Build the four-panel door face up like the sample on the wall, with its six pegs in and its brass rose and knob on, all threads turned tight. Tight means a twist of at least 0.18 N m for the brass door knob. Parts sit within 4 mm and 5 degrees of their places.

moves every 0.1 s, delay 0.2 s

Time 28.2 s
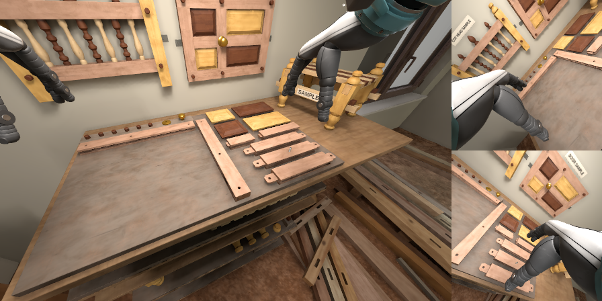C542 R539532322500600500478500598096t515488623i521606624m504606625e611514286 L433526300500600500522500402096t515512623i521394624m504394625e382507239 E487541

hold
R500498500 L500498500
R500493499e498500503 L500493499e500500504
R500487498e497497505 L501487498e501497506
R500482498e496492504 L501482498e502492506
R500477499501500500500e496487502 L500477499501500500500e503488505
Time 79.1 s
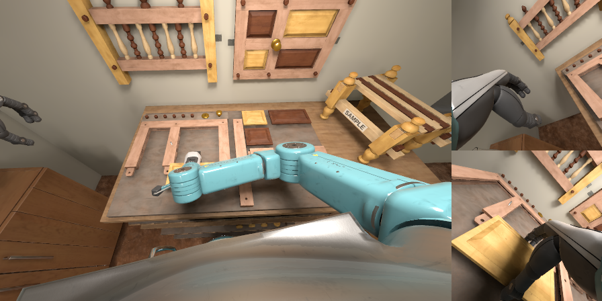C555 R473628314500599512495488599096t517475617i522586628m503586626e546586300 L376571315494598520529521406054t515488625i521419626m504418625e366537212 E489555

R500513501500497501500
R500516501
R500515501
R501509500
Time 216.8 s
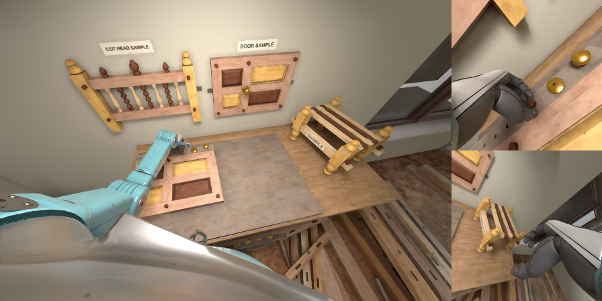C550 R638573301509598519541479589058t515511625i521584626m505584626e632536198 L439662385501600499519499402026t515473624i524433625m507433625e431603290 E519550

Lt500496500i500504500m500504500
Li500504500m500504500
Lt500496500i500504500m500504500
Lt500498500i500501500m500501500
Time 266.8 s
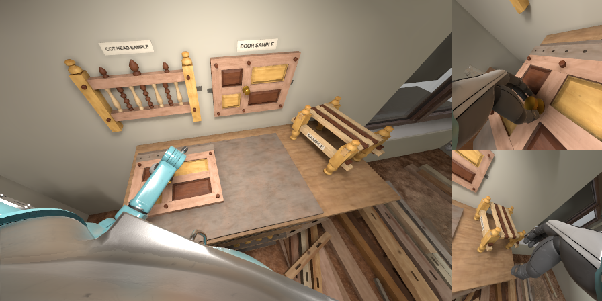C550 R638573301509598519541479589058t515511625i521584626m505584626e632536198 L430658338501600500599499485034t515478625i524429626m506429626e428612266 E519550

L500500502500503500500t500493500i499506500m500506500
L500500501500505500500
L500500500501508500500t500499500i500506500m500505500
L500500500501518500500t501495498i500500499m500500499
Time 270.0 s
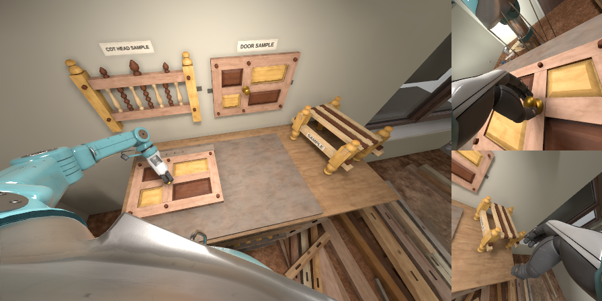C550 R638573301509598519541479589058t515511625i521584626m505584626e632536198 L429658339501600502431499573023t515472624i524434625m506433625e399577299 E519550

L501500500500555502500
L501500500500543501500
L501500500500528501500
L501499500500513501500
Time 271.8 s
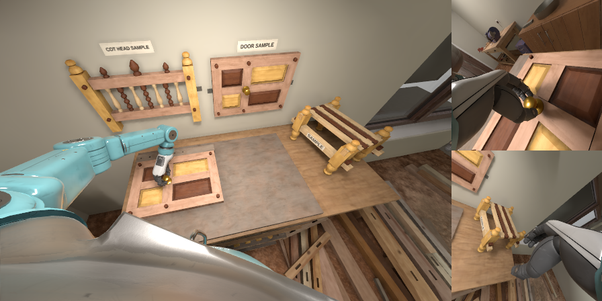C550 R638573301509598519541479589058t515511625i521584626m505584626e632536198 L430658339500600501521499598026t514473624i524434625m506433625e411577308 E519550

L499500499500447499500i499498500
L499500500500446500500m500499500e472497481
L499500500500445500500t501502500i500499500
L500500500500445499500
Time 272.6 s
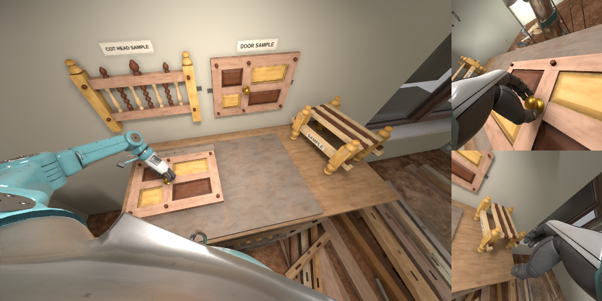C550 R638573301509598519541479589058t515511625i521584626m505584626e632536198 L430658339500600501404499527032t515477624i524430625m506430625e392575293 E519550

L500499499501462499500
L501500499501476500500
L501501499500483500500m500499500
L500501499500485500500
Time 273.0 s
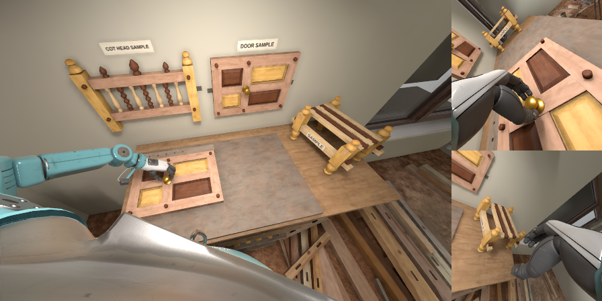C550 R638572301509598519541479589058t515511625i521584626m505584626e632536198 L429657339500600501407500463033t515477624i524429625m506430625e381565284 E519550

L500500499500486500500e498489503
L500500500500486500500
L500500500500485500500
L501500499500486499500
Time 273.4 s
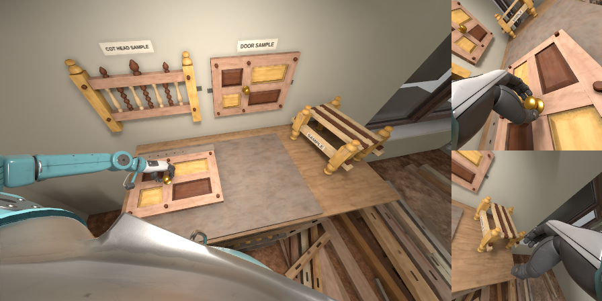C550 R638573301509598519541479589058t515511625i521584626m505584626e632536198 L430658339499600501418500443033t515477624i524429625m506429625e379561283 E519550

L502499499500487499500
L501500499499487500500
L500500500500487500500
L499500501500487500500
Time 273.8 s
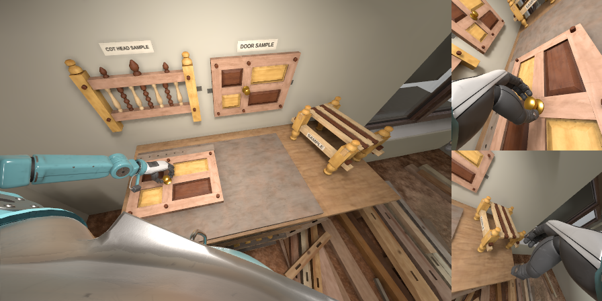C550 R638573301509598519541479589058t515511625i521584626m505584626e632536198 L430658338500600501430500428033t515477624i524429625m506429625e379559283 E519550

L499500501500487500500
L500500501500487500500
L500500501501488500500
L500500500500485500500
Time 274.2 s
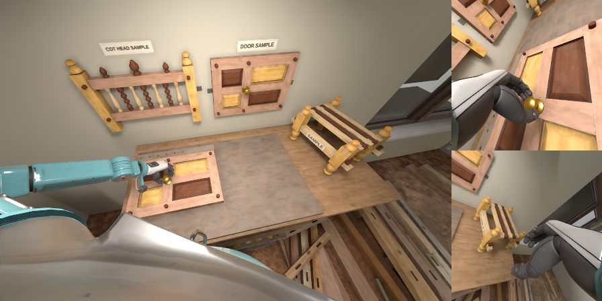C550 R638573301509598519541479589058t515511625i521584626m505584626e632536198 L430658338500600500445500416033t515477624i524429625m506429625e378563278 E519550

L501501500500471500500
L501501500500455500500
L499500500500446500500
L499499500500444500500
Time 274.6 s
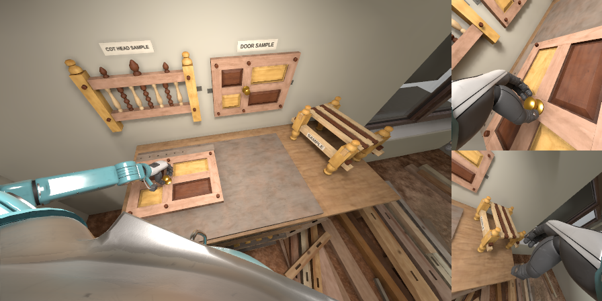C550 R638573301509598519541479589058t515511625i521584626m505584626e632536198 L430658339500600500477500403033t515477624i524429625m506429625e379571272 E519550

L500500500500445500500
L501500501500445500500
L502500501500445500500
L503500500499447500500e558531518
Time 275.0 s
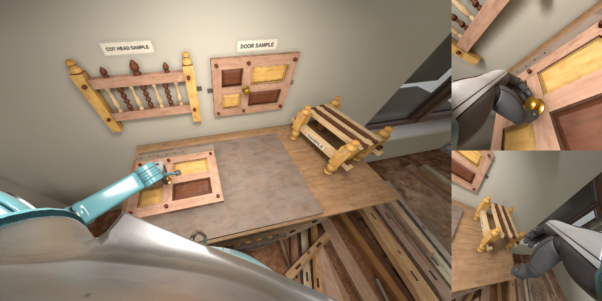C550 R638573301509598519541479589058t515511625i521584626m505584626e632536198 L429658339501600500555500416033t515477624i524429625m506429625e394595261 E519550

L503500500499455501500
L503500501499465501500
L503500501500480500500
L502500500500493500500
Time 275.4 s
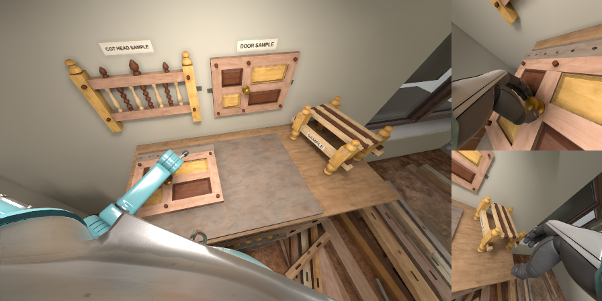C550 R638573301509598519541479589058t515511625i521584626m505584626e632536198 L429657338501600500596500473034t515477624i524429625m506429625e417608266 E519550

hold
hold
hold
hold
L500500501
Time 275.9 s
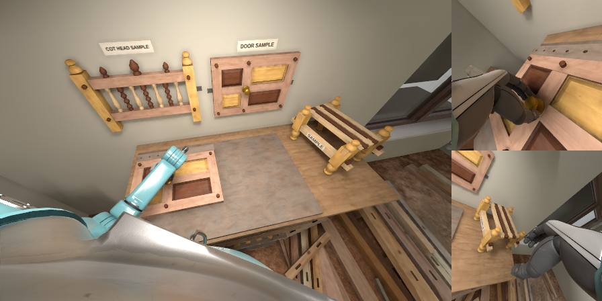C550 R638572301509598519541479589058t515511625i521584626m505584626e632536198 L430658338501600500599499485034t515477624i524429625m506429625e423610269 E519550

L499501502
hold
hold
hold
L501500499500501500500t500497500i500502500m500503500
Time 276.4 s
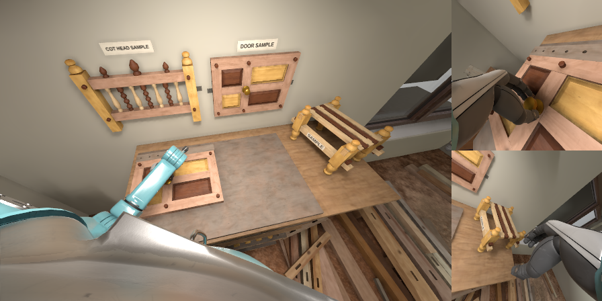C550 R638573301509598519541479589058t515511625i521584626m505584626e632536198 L430658339501600500599499485034t515477624i524429625m506429625e423609269 E519550

L501500499500503500500t500495500i500504500m500505500
L500500499500505500500i500504500
L500500500500508500500t500496500i500504500m500505500
L500501500500517500500t501500500i500499500m500501500
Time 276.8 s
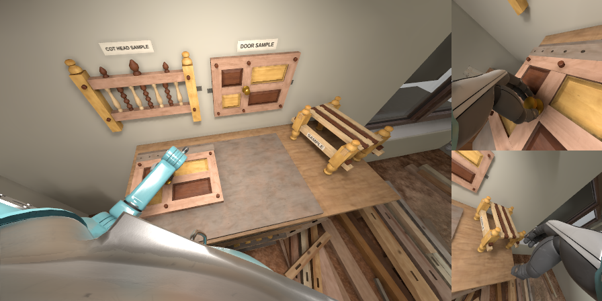C550 R638573301509598519541479589058t515511625i521584626m505584626e632536198 L430658339501600500598500482028t515475624i524432625m506432625e422609268 E519550

L499501500500529500500t500496499i500501500m500501499e468489488
L499500500500543500500t500492498i500502499m500503498
L499500500500553500500t500490498i500504499
L499500499500558500500m500504499e438459490
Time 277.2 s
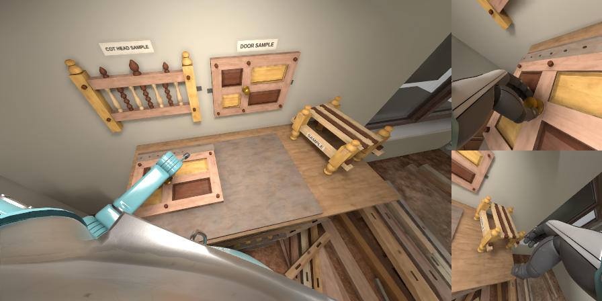C550 R638573301509598519541479589058t515511625i521584626m505584626e632536198 L430658339500600500582500443025t516473624i524434625m506434625e409605264 E519550

L499500500501560500500t499491498
L499500500500560500500
L499500500500558500500e459438525
L499500500500548499500t498492498
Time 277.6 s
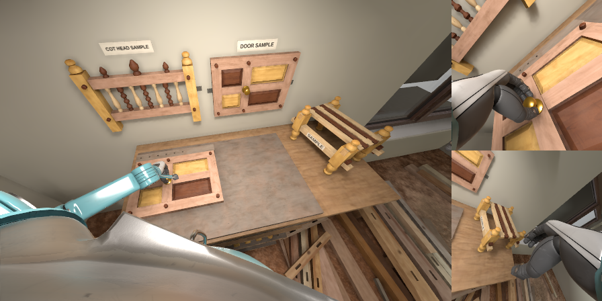C550 R638572301509598519541479589058t515511625i521584626m505584626e632536198 L430658339499600500510500400023t517472624i524435625m506434625e386585263 E519550

L499500501500538499500
L500500501500533500500
L499500501500529500500
L498500501500522499500t498494499i499501500
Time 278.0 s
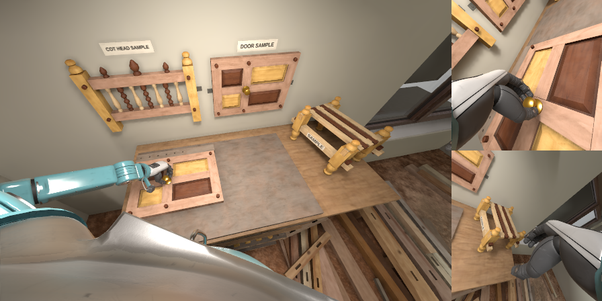C550 R638573301509598519541479589058t515511625i521584626m505584626e632536198 L430658338499600500450500413023t516472624i524435625m506434625e378567275 E519550

L498499502500516499500t498493498
L499500501500513500500t498492498i499502500e503491513
L499500501500512501500t498490497i500504499m500506498
L499500502500513501500t497491498
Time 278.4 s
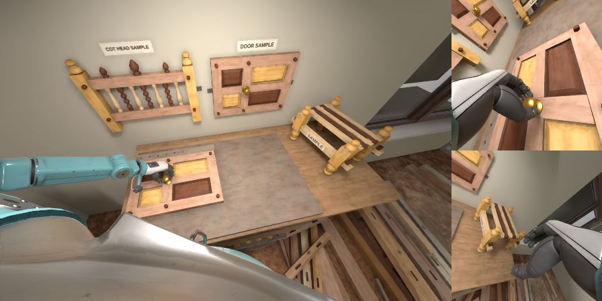C550 R638573301509598519541479589058t515511625i521584626m505584626e632536198 L430658338500600500430500428023t516472624i524434625m506434625e378561282 E519550

L499500502500513500500
L500500502500513500500
L500500502500513500500
L499500502500518500500
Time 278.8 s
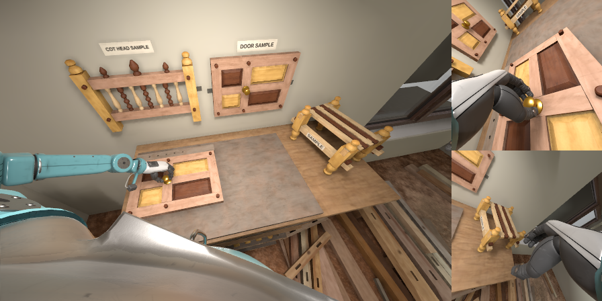C550 R638573301509598519541479589058t515511625i521584626m505584626e632536198 L429658338500600501418500442023t516472624i524435625m506434625e379560285 E519550

L499500502500532500500
L500500502500546500500
L500500502500554500500
L500500502500558500500
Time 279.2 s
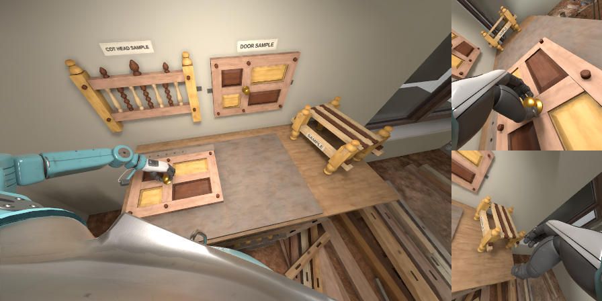C550 R638573301509598519541479589058t515511625i521584626m505584626e632536198 L429658338499600501403500476023t516472624i524435625m506434625e381564285 E519550

L501500502500560500500
L501500502500560501500
L502500502500560501500
L502500501500560501500e535503528
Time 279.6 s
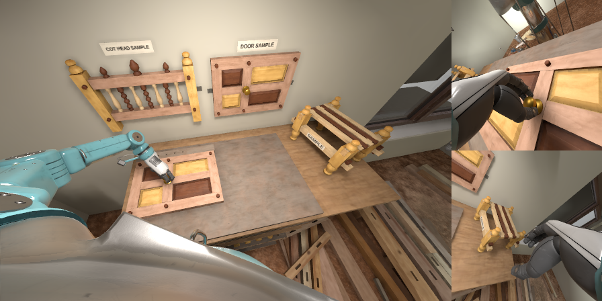C550 R638573301509598519541479589058t515511625i521584626m505584626e632536198 L429658339501600502424500565023t516472624i524435625m506434625e397576298 E519550

L502500501500560501500
L502500501500559502500
L502500500500549502500
L502500500500536501500
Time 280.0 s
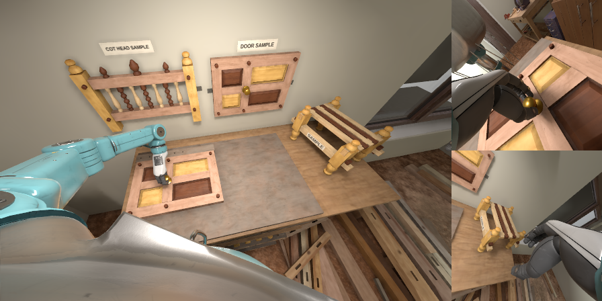C550 R638573301509598519541479589058t515511625i521584626m505584626e632536198 L429658339502600502490499599023t516472624i524435625m506434625e407577306 E519550

L502500500499520501500
hold
Lt497490497
L502500499500500500500
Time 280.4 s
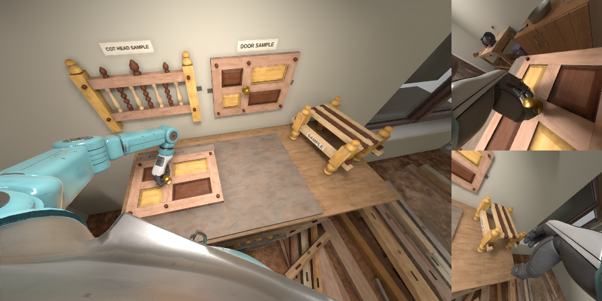C550 R638573301509598519541479589058t515511625i521584626m505584626e632536198 L429658339501600500534499594023t516472624i524435625m506434625e411577308 E519550

hold
Lt497492498i499502500m500505499
L502499499500498500500t499497500i500501500m500502500
L502499499500496500500t500501500i500499500m500499500
